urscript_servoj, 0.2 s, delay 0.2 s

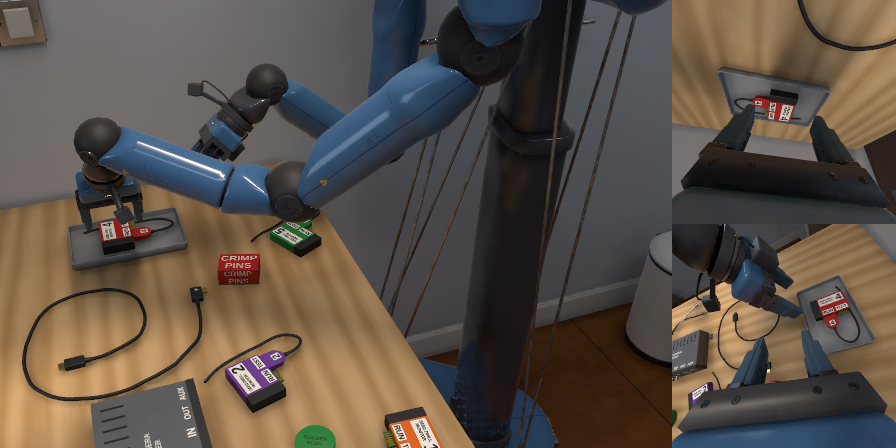R joints -21 -3 135 -4 -82 -160, 502 -69 984, 73 21 -65, 9 -97 -20, 48. L joints -19 39 69 22 -94 -57, 638 -64 914, 8 -42 -90, 98 18 1, 78. Torso joints 648. Base. Camera 435 1099 1650, -15 -81 -56, -98 18 1
servoj([-0.3676, -0.0588, 2.3537, -0.0693, -1.4361, -2.8003]) # right
rq_move(125) # right
servoj([-0.3318, 0.6836, 1.1985, 0.3805, -1.6456, -0.9883]) # left
rq_move(43) # left
set_torso([0.648])
set_base([0.000, 0.000, 0.0000])

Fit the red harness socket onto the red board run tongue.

halt
